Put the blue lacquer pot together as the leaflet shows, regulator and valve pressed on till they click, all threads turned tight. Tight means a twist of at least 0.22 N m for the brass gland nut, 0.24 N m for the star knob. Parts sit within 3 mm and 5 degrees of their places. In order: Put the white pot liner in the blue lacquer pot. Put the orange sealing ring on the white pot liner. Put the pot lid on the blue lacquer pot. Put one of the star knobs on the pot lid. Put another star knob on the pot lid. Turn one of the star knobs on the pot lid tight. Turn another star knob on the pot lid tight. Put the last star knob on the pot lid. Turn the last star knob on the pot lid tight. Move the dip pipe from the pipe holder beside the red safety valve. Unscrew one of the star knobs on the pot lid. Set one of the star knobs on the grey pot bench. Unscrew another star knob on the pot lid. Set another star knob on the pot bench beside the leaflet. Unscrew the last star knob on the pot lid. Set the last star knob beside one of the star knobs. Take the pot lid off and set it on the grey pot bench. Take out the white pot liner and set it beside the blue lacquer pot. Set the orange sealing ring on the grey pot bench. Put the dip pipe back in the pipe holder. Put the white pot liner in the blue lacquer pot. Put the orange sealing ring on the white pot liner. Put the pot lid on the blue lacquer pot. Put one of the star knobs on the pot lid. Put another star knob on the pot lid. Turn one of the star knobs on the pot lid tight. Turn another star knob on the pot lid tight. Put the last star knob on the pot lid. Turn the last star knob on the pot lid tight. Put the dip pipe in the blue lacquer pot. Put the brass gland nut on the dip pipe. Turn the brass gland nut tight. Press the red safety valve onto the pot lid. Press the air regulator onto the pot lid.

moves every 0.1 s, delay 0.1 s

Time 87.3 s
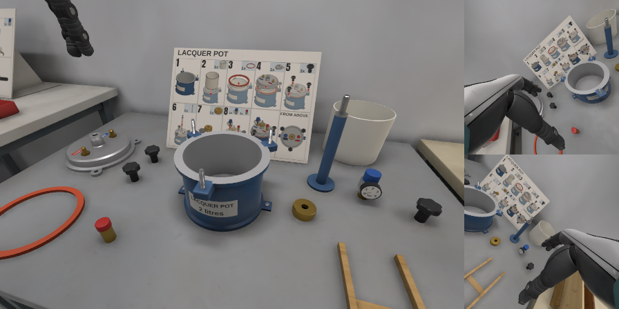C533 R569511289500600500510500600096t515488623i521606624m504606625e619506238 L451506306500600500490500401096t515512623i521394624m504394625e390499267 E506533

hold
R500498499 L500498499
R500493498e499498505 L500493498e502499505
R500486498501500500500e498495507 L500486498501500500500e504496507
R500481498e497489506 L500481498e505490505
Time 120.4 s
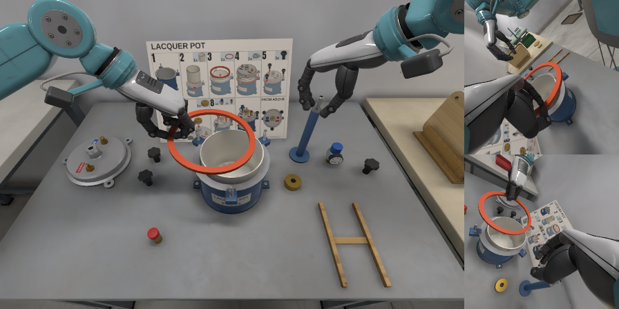C550 R537560330500600500430500571018t515530624i521563625m504563625e613537280 L473574326498600500400498491000t518464606i519444609m506455563e393545289 E500550

L515515504500494499500
L506519502
L502515501
L500507500501500500500
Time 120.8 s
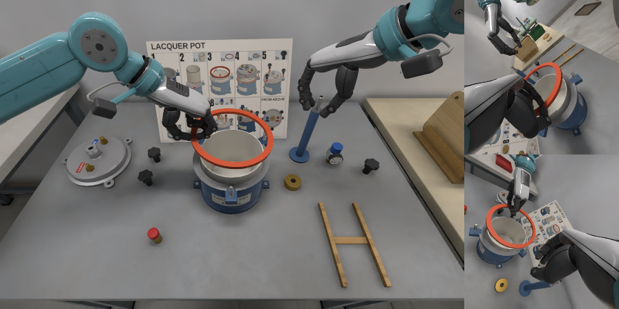C550 R537560330500600500430500571018t515530624i521563625m504563625e613537280 L479581327499600499401499483000t518464606i519444609m506455563e395548290 E500550

Lt502479487i505521483
hold
hold
hold
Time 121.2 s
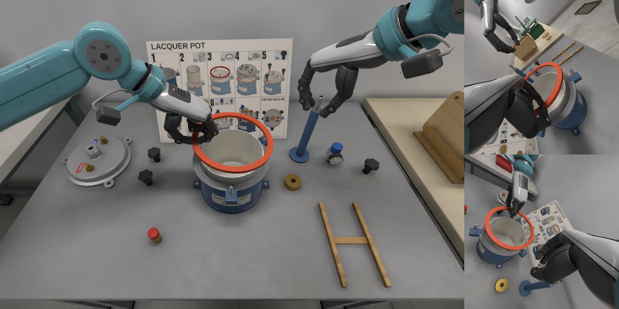C550 R537560330500600500430500571018t515530624i521563625m504563625e613537280 L479581327499600500401499483000t517464606i519443609m506455563e395548290 E500550

hold
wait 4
L501500501
L501500501499500500500
L500500501
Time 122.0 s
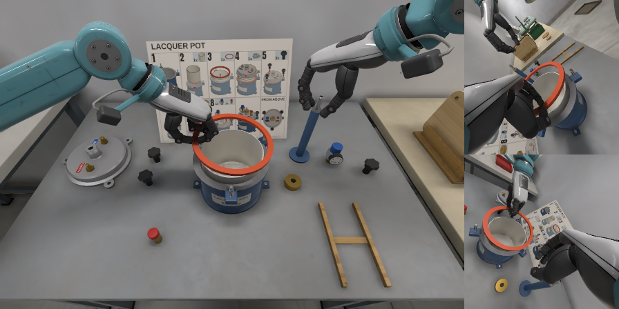C550 R537560330500600500430500571018t515530624i521563625m504563625e613537280 L479581328499600500401499483000t517464606i519443609m506455563e396548290 E500550

L499500501499499500500
L499500501498499500500
L499501501
L500504501
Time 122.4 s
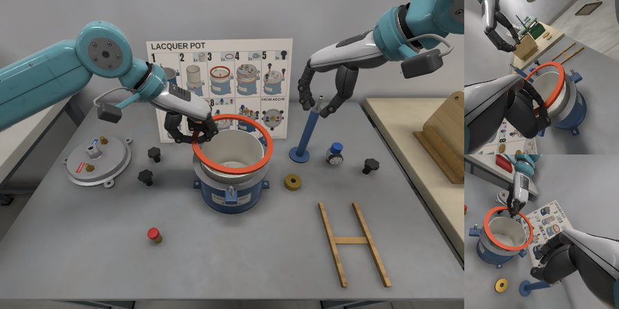C550 R537560330500600500430500571018t515530624i521563625m504563625e613537280 L478582328499600497402498482000t517464606i519443609m506455563e396548290 E500550

L500509500
L500511500
L500511500
L500511500e499501499
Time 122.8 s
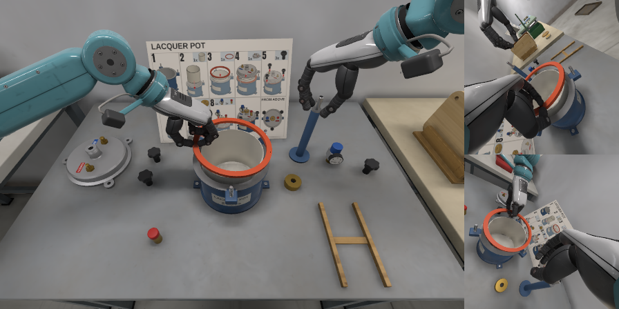C550 R537560330500600500430500571018t515530624i521563625m504563625e613537280 L479586328499600497402498482000t517464606i519443609m506455563e396550290 E500550

L499510500
L499508500
L499508500
L499508501t504480488i505521482
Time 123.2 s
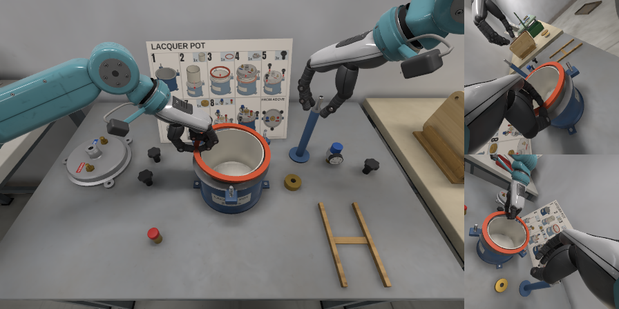C550 R537560330500600500430500571018t515530624i521563625m504563625e613537280 L478590328499600497402498482000t517464606i519443609m506455563e395551289 E500550

L499507501
L499505501
hold
L500500500
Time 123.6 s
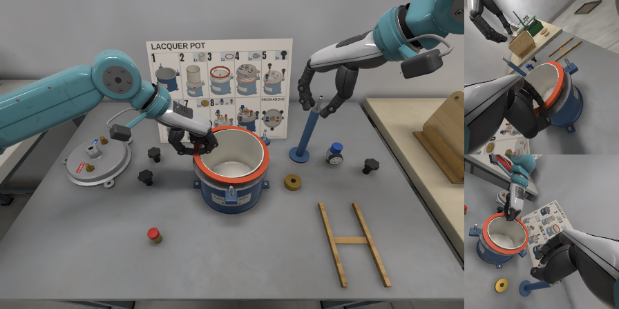C550 R537560330500600500430500571018t515530624i521563625m504563625e613537280 L478592328499600497402498482000t517464606i519444609m506455563e395552289 E500550

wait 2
Lt502489495i503512492
L500501500t500501500i500501500
Li500499500
L500499500t500502500i500498500
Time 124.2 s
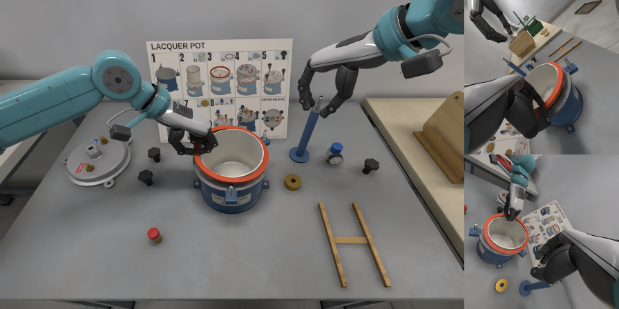C550 R537560330500600500430500571018t515530624i521563625m504563625e613537280 L478592328499600497402499482001t517465607i518444609m506455563e395552289 E500550

L500495500t500502500i500497500
L500489500t500503501i500497500
L500483500t500507500i499492500m500501505
L500480500t500505499i499493499m500501506
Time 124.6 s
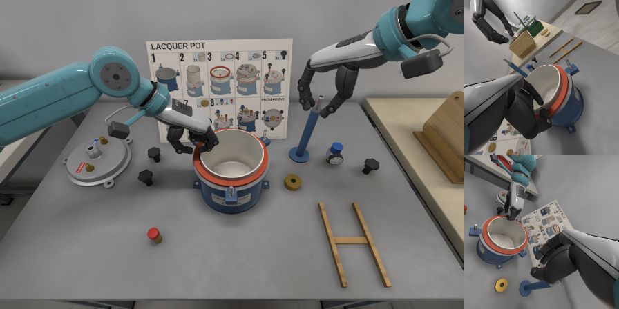C550 R537560330500600500430500571018t515530624i521563625m504563625e613537280 L478589328499600497402499482005t517468607i518440609m506455563e395551289 E500550

L501482500t500503499m500500507
L500486500m500500506
L500492500m500500505
hold
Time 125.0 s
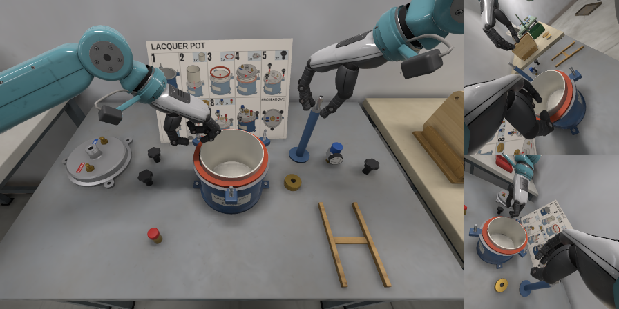C550 R537560330500600500430500571018t515530624i521563625m504563625e613537280 L478582328499600498402499482012t517472606i517434608m506456571e396548290 E500550

Lm500500502
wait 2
Lt501502504i499496506m500500504
Lt501513514i499485515m499498520
Lt502525518i501470517m498477542
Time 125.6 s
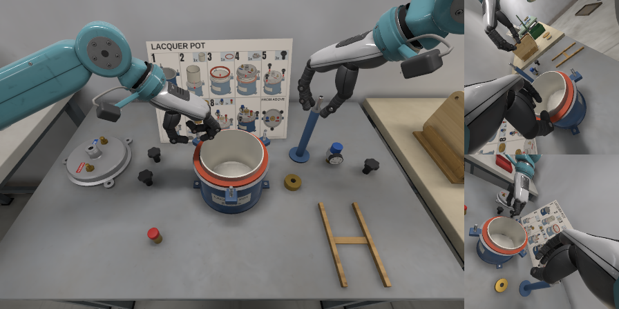C550 R537560330500600500430500571018t515530624i521563625m504563625e613537280 L478582328499600497402499482014t518473609i517431612m506457576e396548290 E500550

Lt500533513i505467509m498445545
Lt498528504m499446530
Lt497516498i503490498m500459509
Lt497507498m500482500
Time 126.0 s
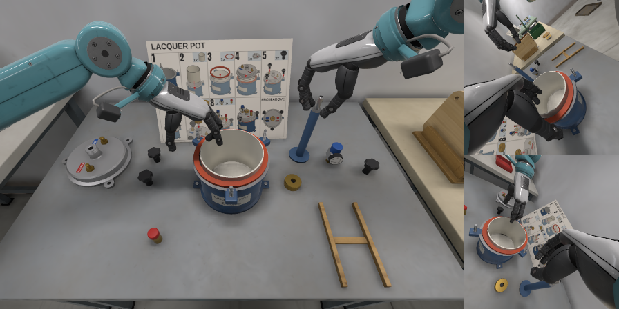C550 R537560330500600500430500571018t515530624i521563625m504563625e613537280 L478582328499600497402499482093t517508624i521396625m504406626e396548290 E500550

hold
hold
L505499506t500497501i500503501m500501500
L511497513t500495501i500507501m500505500
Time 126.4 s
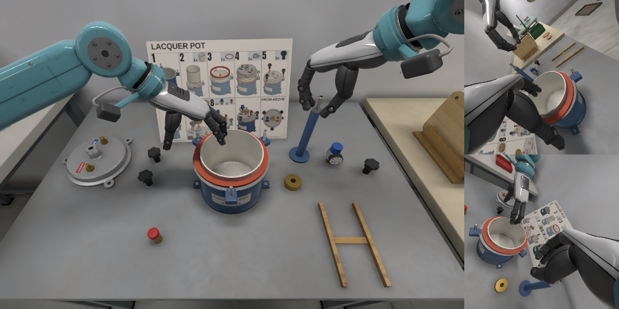C550 R537560330500600500430500571018t515530624i521563625m504563625e613537280 L479581329499600497402499482096t515512623i521395624m504394625e397548291 E500550

L519495521t500496501
L525494528501500500500t500497501i500502501m500501500
L529492533t500493501i500504501m500502500
L531492535t500498500i500501500m500502500
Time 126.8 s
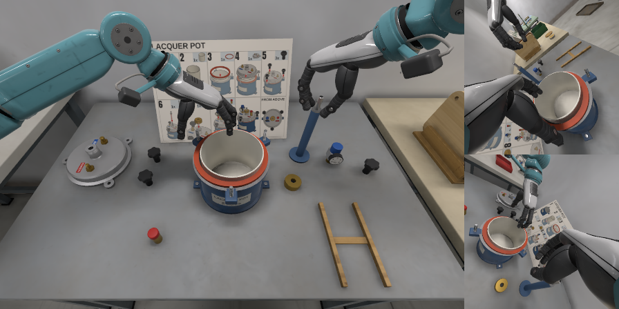C550 R537560330500600500430500571018t515530624i521563625m504563625e613537280 L487579338499600498402499483094t515507624i521399626m504398625e409546298 E500550

L532492536502500499500
L531493535
L526497531
L521503524502500500500i500499500
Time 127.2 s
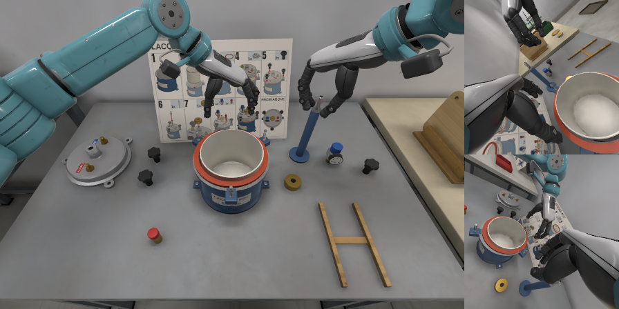C550 R537560330500600500430500571018t515530624i521563625m504563625e613537280 L500576353500600498401499483090t515505624i521401625m504400625e429542303 E500550

L513511516
L507516509
L503518504e503505500
L501516501
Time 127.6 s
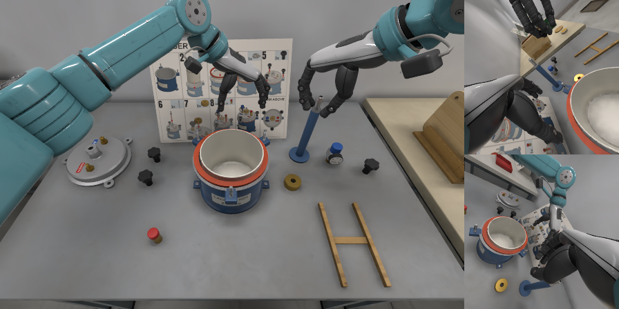C550 R537560330500600500430500571018t515530624i521563625m504563625e613537280 L505582359500600500401500483090t515506624i521400625m504400625e436543303 E500550

R500500500 L500509500
hold
hold
hold
hold
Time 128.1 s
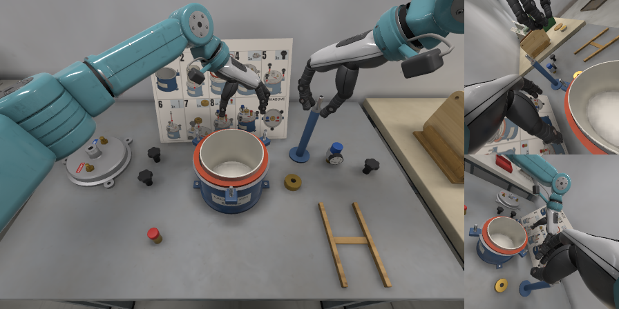C550 R537560330500600500430500571018t515530624i521563625m504563625e613537280 L505584359500600500402500483090t515506624i521400625m504400625e436544303 E500550

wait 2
L499506500
L499512500
L500515500
L500515500
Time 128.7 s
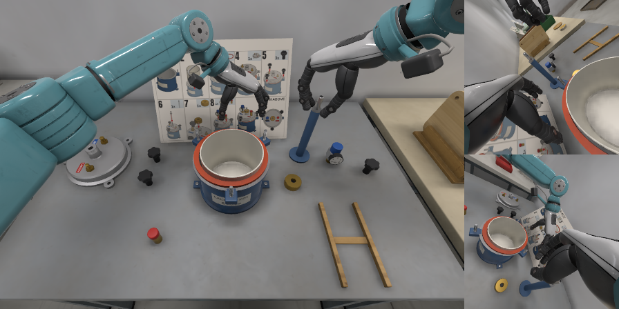C550 R537560330500600500430500571018t515530624i521563625m504563625e613537279 L505588359500600500402500483090t515506624i521400625m504400625e436546303 E500550

L500515499
L500512498
L501506496
L501502494
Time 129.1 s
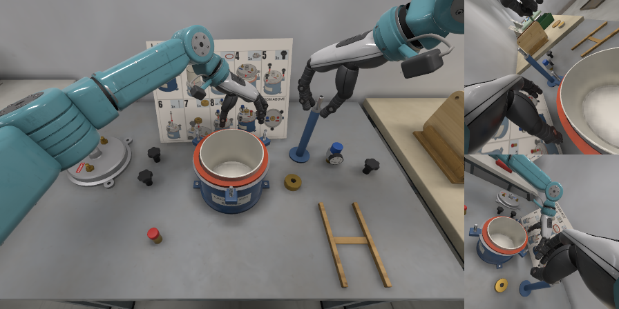C550 R537560330500600500430500571018t515530624i521563625m504563625e613537280 L505593358500600500402500483090t515506624i521400625m504400625e435549303 E500550

L501500495
L501500497
L501500498
L500500498
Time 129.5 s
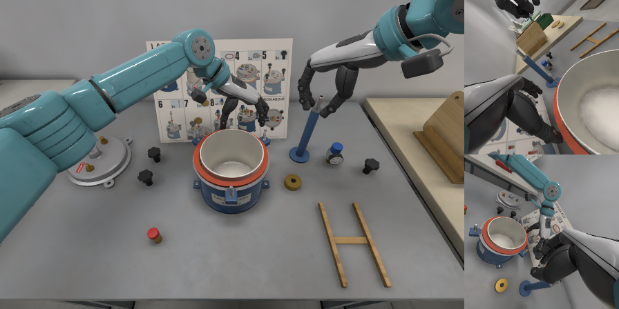C550 R537560330500600500430500571018t515530624i521563625m504563625e613537280 L505593356500600500402500483090t515506624i521400625m504400625e433550302 E500550

hold
L500500500
L500500503
L499499507
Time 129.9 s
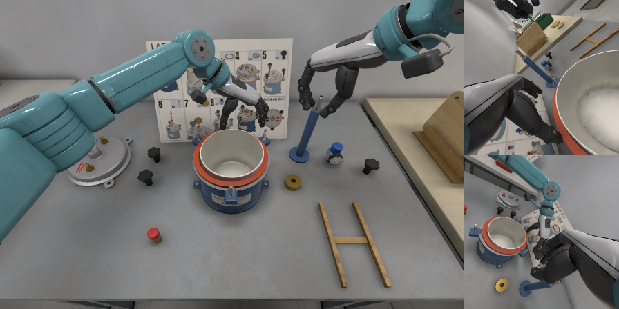C550 R537560330500600500430500571018t515530624i521563625m504563625e613537280 L505593357500600500402500483090t515505624i521400625m504400625e434550302 E500550

L498495507
L499490505
L500485503
L500482501
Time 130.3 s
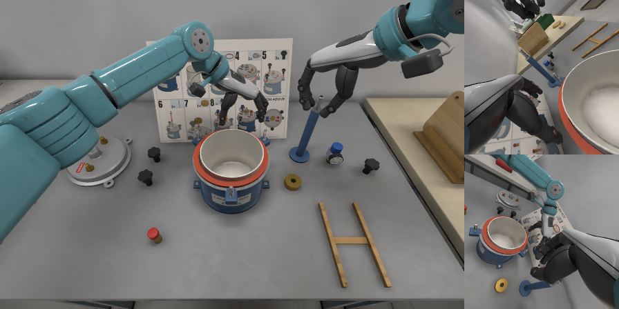C550 R537560330500600500430500571018t515530624i521563625m504563625e613537280 L505589359500600500402500483090t515506624i521400625m504400625e436547303 E500550

L500482500
L500485500
L500491500
hold
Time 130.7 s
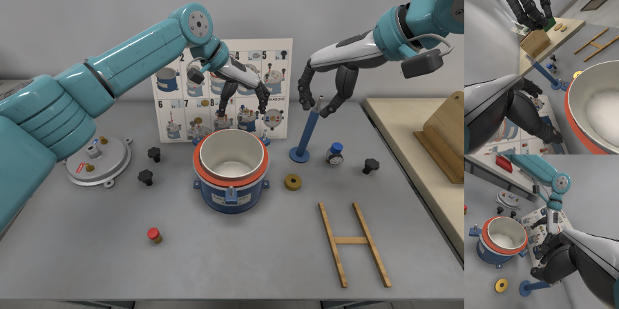C550 R537560330500600500430500571018t515530624i521563625m504563625e613537280 L505583359500600500402500483090t515506624i521400625m504400625e436544303 E500550

hold
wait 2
L498496499
L496493499
L496500499
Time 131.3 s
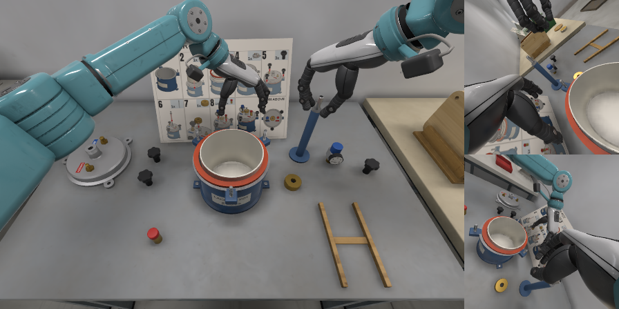C550 R537560330500600500430500571018t515530624i521563625m504563625e613537280 L504582359500600500402500483090t515506624i521400625m504400625e435544303 E500550

L499510499
L500510500
hold
hold
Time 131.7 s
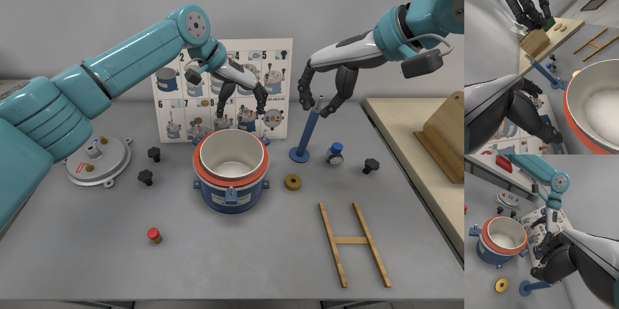C550 R537560330500600500430500571018t515530624i521563625m504563625e613537280 L503585358500600500402500483090t515506624i521400625m504400625e434545303 E500550

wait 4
L500505500
L500511500
L500515500e499505499
L501516500e499505499
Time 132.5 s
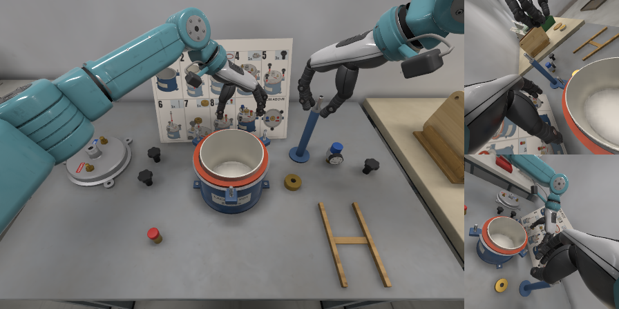C550 R537560330500600500430500571018t515530624i521563625m504563625e613537280 L504588358500600500402500483090t515506624i521400625m504400625e434547303 E500550

Re501497499 L501514499e499506499
L501512497
L501506496
L501502495
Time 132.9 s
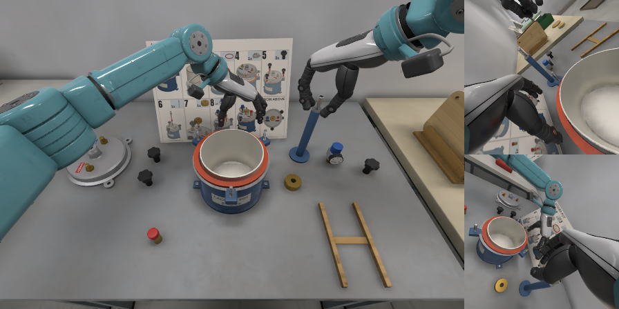C550 R537560330500600500430500571018t515530624i521563625m504563625e613536279 L504593358500600500402500483090t515506624i521400625m504400625e434549302 E500550

L500500496
L501500497
L501500497
hold
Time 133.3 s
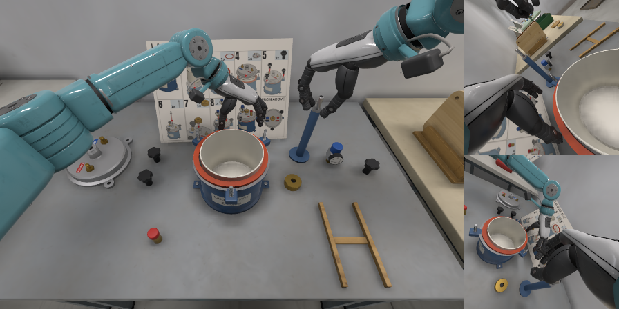C550 R537560330500600500430500571018t515530624i521563625m504563625e614536279 L504593356500600500402500483090t515506624i521400625m504400625e432550302 E500550

L500500499
hold
L499500503
L498499507
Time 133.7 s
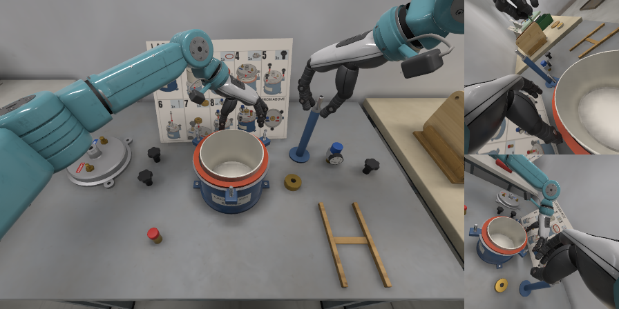C550 R537560330500600500430500571018t515530624i521563625m504563625e614536279 L504593356500600500402500483090t515506624i521400625m504400625e432550302 E500550

L498495507
L499490505
L499485503
L500483501
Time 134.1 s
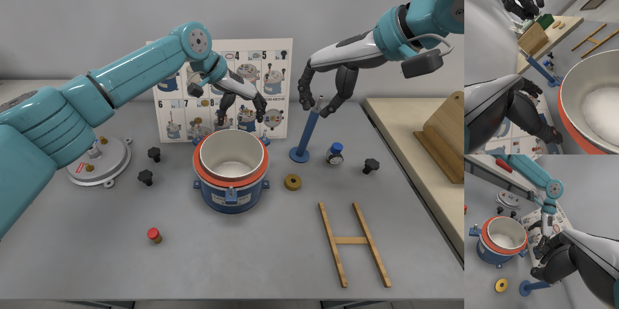C550 R537560330500600500430500571018t515530624i521563625m504563625e613536279 L504589358500600500402500483090t515506624i521400625m504400625e434547303 E500550

L500482500
L500484500
L500491500
L500497500
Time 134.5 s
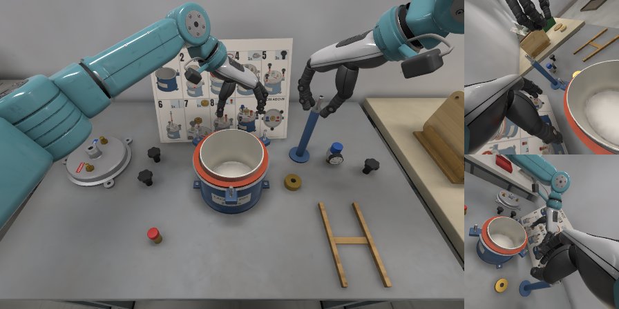C550 R537560330500600500430500571018t515530624i521563625m504563625e613536279 L504583358500600500402500483090t515506624i521400625m504400625e434544303 E500550

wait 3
L499505499
L498511499
L497516499
L497517498
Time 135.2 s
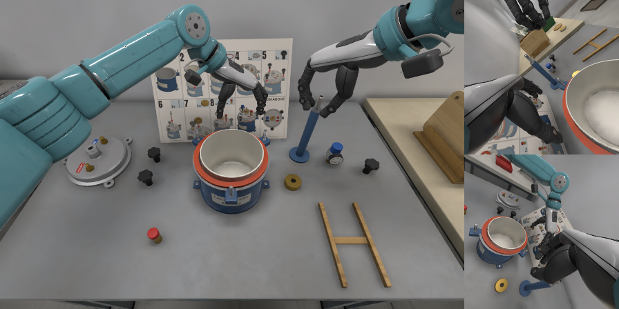C550 R537560330500600500430500571018t515530624i521563625m504563625e614536279 L503586358500600500402500483090t515506624i521400625m504400625e433547303 E500550

L497517497
L498514497
L500509496
L501504495
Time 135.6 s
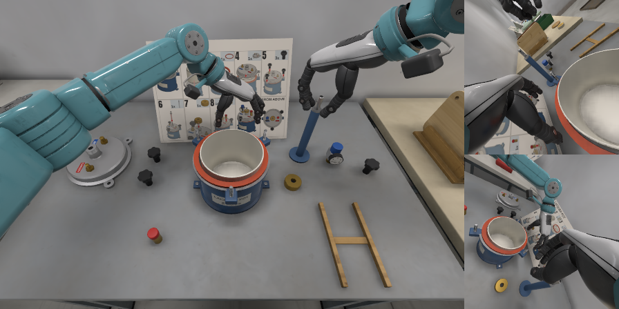C550 R537560330500600500430500571018t515530624i521563625m504563625e614536279 L502593357500600500402500483090t515506624i521400625m504400625e431550302 E500550

L501501495e495498500
L501500497
L501499498
L501500498
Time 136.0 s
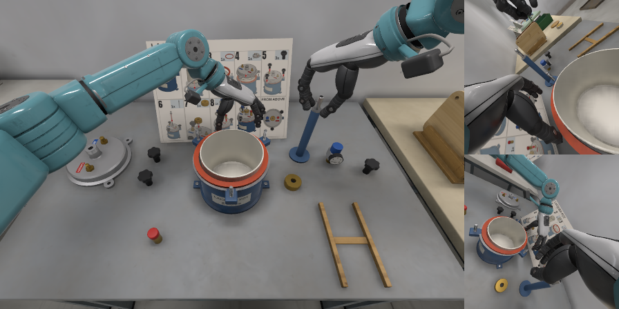C550 R537560330500600500430500571018t515530624i521563625m504563625e614536279 L503593355500600500402500483090t515506624i521400625m504400625e430550302 E500550

L501500498
L500500500
L499500503
L498499506
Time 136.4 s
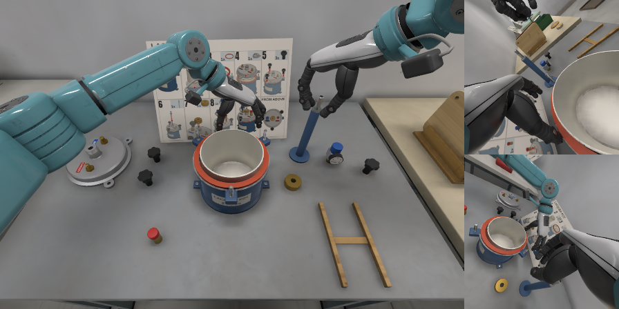C550 R537560330500600500430500571018t515530624i521563625m504563625e614536279 L503593355500600500402500483090t515506624i521400625m504400625e430550302 E500550

L498495506
L499490504
L499485503
L500482501
